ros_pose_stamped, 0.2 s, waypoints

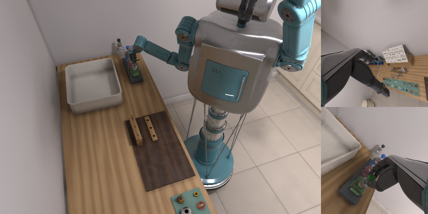R -37 -631 165, 0 -4 -100, -61 -79 3, 17, tips 15 30 124, 25 62 126, 6 62 125. L 415 60 867, 19 0 -98, -98 0 -19, 96, tips 15 12 123, 21 -106 124, 4 -106 125. Base. Camera 1007 134 1133, -59 -31 -75, -47 88 0
right_pose: {position: {x: -0.0366, y: -0.6306, z: 0.1655}, orientation: {x: 0.946, y: -0.323, z: 0.004, w: 0.017}}
right_gripper: {position: 0.0169}
right_thumb: {thumb_x: 0.0145, thumb_y: 0.0301, thumb_z: 0.1239}
right_index: {index_x: 0.0249, index_y: 0.0617, index_z: 0.1256}
right_middle: {middle_x: 0.0058, middle_y: 0.0623, middle_z: 0.1246}
left_pose: {position: {x: 0.4151, y: 0.0600, z: 0.8670}, orientation: {x: -0.704, y: 0.704, z: -0.066, w: 0.066}}
left_gripper: {position: 0.0960}
left_thumb: {thumb_x: 0.0152, thumb_y: 0.0120, thumb_z: 0.1231}
left_index: {index_x: 0.0212, index_y: -0.1057, index_z: 0.1242}
left_middle: {middle_x: 0.0041, middle_y: -0.1062, middle_z: 0.1253}
base: {forward: 0.0000, left: 0.0000, turn_left: 0.000}

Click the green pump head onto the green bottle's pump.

right_pose: {position: {x: -0.0365, y: -0.6306, z: 0.1655}, orientation: {x: 0.946, y: -0.323, z: 0.004, w: 0.017}}
right_gripper: {position: 0.0016}
right_thumb: {thumb_x: 0.0175, thumb_y: 0.0532, thumb_z: 0.1160}
right_index: {index_x: 0.0220, index_y: 0.0482, index_z: 0.1205}
right_middle: {middle_x: 0.0057, middle_y: 0.0519, middle_z: 0.1201}
left_pose: {position: {x: 0.4152, y: 0.0601, z: 0.8669}, orientation: {x: -0.704, y: 0.704, z: -0.066, w: 0.066}}
